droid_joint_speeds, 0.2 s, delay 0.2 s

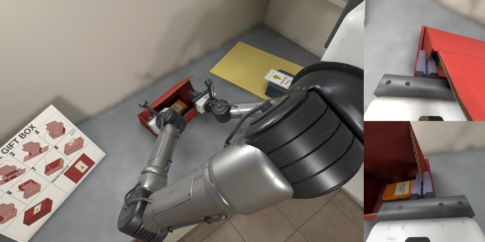R joints 9 -3 -41 65 -90 -37 105, 530 4 106, 98 5 -18, 4 -100 -3, 2. L joints 23 38 -61 98 -8 -58 79, 517 222 135, 74 7 -67, 12 -99 3, 2. Torso joints 743. Base. Camera 20 410 880, 46 -30 -83, -64 -76 -8

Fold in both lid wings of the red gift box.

[0.00, 0.00, 0.00, 0.00, 0.00, 0.00, 0.00, 1.00, 0.00, 0.00, 0.00, 0.00, 0.00, 0.00, 0.00, 0.79, 0.000, 0.000, 0.000, 0.00]
